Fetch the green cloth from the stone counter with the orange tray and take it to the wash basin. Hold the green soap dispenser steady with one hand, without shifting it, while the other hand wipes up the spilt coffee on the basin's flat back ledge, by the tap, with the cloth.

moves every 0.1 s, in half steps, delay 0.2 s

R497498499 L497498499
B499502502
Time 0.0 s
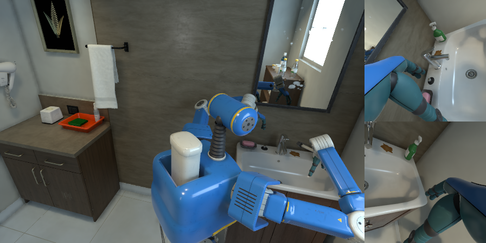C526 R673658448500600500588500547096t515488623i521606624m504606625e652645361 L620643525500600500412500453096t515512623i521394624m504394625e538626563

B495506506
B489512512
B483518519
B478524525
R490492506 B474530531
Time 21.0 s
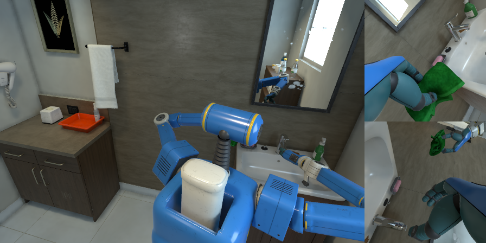C526 R653657478546541579421480557060t515509624i521584625m504584625e661626347 L572654513510598514439517423018t518467623i515434625m504435625e475632518

hold
hold
hold
hold
hold
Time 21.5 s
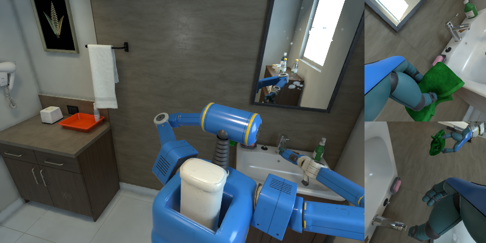C526 R653657479546541578421480557060t515509624i521584625m504584625e661626347 L571654513511598514439517423018t518467623i515434625m504435625e475632518

hold
hold
B504498499
B514494495
B527489491
B538483488
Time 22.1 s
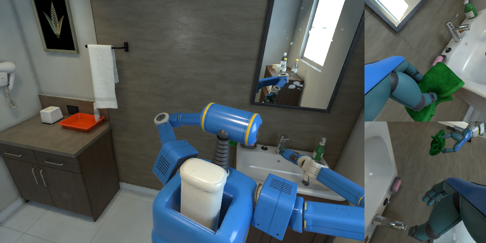C526 R654656479547541578421480558060t515509624i521584625m504584625e663626348 L573653514511598514439518423018t518467623i515434625m504435625e478632520

B547479485
B553477483
B556476482
B555476482
B551478483
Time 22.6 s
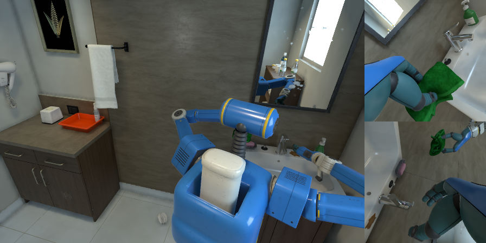C526 R683657489551541575425480562060t515509624i521584625m504584625e683626357 L604654529512598513434517427018t519467623i515434625m504435625e509632539

B544481486
B534485489
B522490492
B510496496
hold
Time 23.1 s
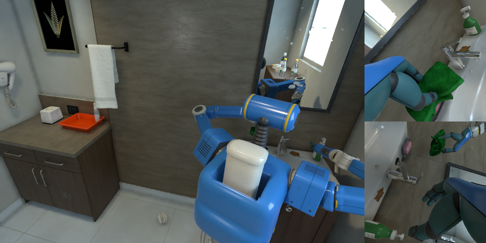C526 R708658495555542573428479566060t515509624i521584625m504584625e700626363 L631654539512599512431517430018t520467623i515434625m504435625e535632554

hold
hold
hold
hold
hold
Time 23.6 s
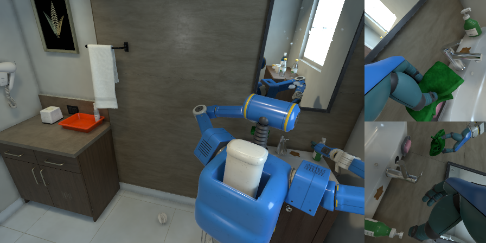C526 R706657495555541573428480566060t515509624i521584625m504584625e700626363 L630654539512598513431518430017t520467623i515434625m504435625e535632554

hold
hold
hold
hold
hold
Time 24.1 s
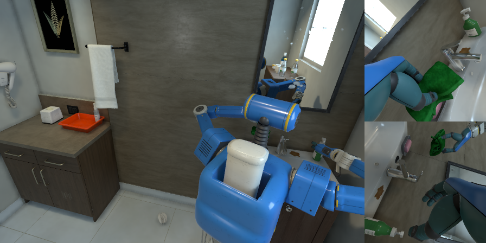C526 R707657495555541573428480566060t515509624i521584625m504584625e700626363 L630654539512598513431518430017t520467623i515434625m504435625e535632554

hold
R503498501501498497500 L505498493502500499500
R507502505501496497500 L515500482
R516506512502494495500 L530504472503498496500
R522510515503492494500 L540506464504496495500
R527512519504488491500 L549508457506496494500
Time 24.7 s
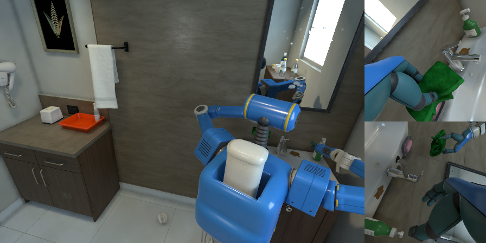C526 R708658496554540574426480565060t515509624i521584625m504584625e701626364 L632654537513598513431518430017t520467623i515434625m504435625e541632555

R532516524503486489500 L558510447508496493500
R536518528502484487500 L567510440508494493500
R541522532502482487500 L575512433508494493500e618474478
R542524534504482486500 L580514430509494491500e610444466
R542524534504482486500e528546542 L580514430510494490500e605436455
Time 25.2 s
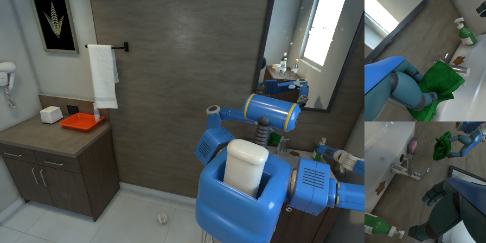C526 R716662502549533581418486555060t515509624i521584625m504584625e706630372 L647657525516597519435525428017t519467623i515434625m504435625e566631554

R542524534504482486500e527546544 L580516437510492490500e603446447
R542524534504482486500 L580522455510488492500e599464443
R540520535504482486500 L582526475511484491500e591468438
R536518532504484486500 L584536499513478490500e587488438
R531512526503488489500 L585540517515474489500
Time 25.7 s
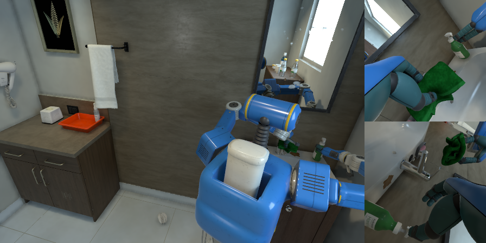C526 R727668511538525589409494541060t515509624i521584625m504584625e713641383 L668663511520594528443534426017t518467623i515434625m504435625e591619540

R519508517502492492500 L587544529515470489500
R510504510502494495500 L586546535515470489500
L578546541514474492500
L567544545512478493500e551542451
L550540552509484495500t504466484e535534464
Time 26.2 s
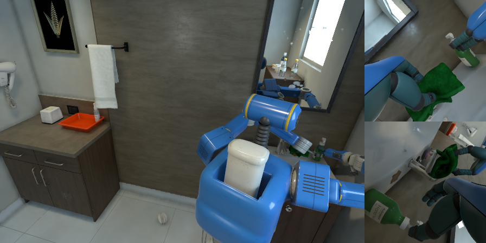C526 R733671517531521593405500532060t515509624i521584625m504584625e715645389 L690674516518589543464546419018t516466623i515434625m504434625e610626526

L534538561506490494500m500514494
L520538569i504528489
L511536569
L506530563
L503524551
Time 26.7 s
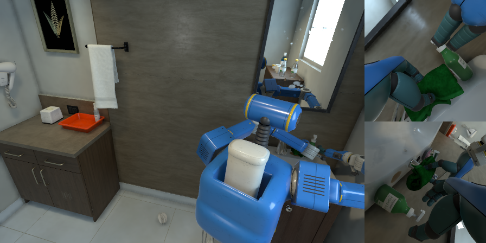C526 R733671517532521593405500532060t515509624i521584625m504584625e715645389 L701684531516586549473551419018t515466623i517434626m504434625e613634524

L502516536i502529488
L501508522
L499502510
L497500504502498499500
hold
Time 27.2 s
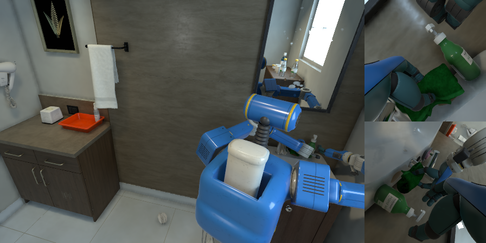C526 R733671517532521593405500532060t515509624i521584625m504584625e715645389 L703689541516586549473551419018t515467623i516434626m503434625e612637526

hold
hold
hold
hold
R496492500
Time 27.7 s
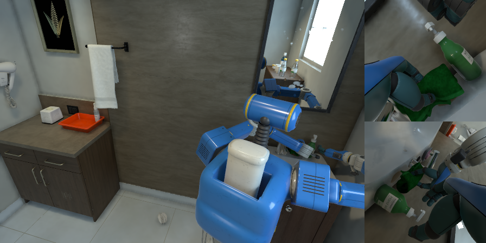C526 R733671517532521593405500532060t515509624i521584625m504584625e715645389 L703690541516586549474552419018t515467623i515434626m503434625e612637525

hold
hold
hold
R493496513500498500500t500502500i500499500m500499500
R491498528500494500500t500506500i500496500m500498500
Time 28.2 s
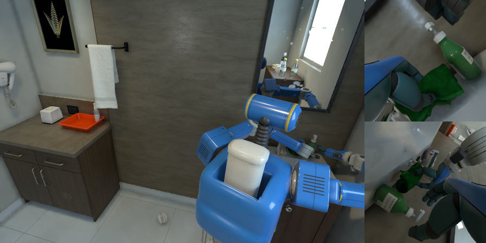C526 R733671517532521593405500532060t515509624i521584625m504584625e715645389 L703690541516586549473552419018t515467623i515434626m503434625e612637525

R485498547500490500500t500502500i500499500m500499500
R484500562500486500500t500505500i500496500m500498500
R483500569500486500500t500501500i500499500m500499500
R485502568500486500500t500505500i500496500m500498500
R492504564500490500500t500501500i500499500m500499500
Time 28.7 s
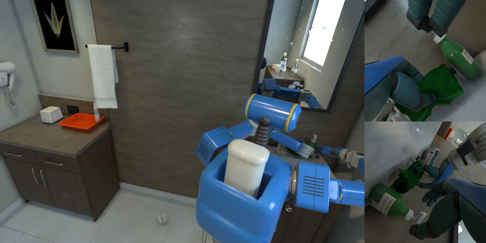C526 R731671527524521595403500525053t515513625i521581625m504582625e717648402 L703690541516586549473552419018t515467623i515434626m503434625e612637525

R499506560t500505500i500496500m500497500
R503506551t500499500i500500501m500498500
R504504539499500498500i500501500
R503502526i500501500
R501500518
